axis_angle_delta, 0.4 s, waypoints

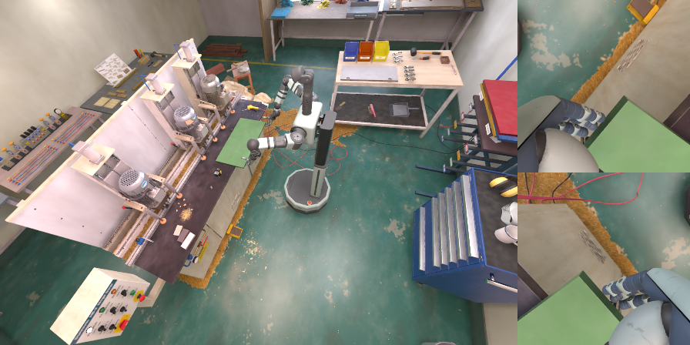R 533 -255 67, 96 1 -27, -27 1 -96, 81, tips 13 -10 103, 18 87 105, 3 90 105, -10 90 102. L 530 265 65, 96 1 -28, 28 -1 96, 81, tips 13 11 103, 18 -88 105, 3 -90 106, -11 -90 102. Base. Camera -196 1129 1515, 32 -45 -83, -92 -37 -15

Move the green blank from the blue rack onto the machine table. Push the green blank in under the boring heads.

right position: 3.2 0.0 -0.8; rotation: -0.07 1.00 0.06 2.0; thumb: 0.0 0.1 0.0; index: 0.0 0.2 0.0; middle: 0.0 0.0 0.0; ring: 0.0 0.0 0.0
left position: 3.3 -0.2 -0.8; rotation: -0.02 0.99 0.15 2.0; thumb: 0.0 0.0 0.0; index: 0.0 -0.2 0.0; middle: 0.0 0.0 0.0; ring: 0.0 0.0 0.0
base: 0.0 0.0 0.0
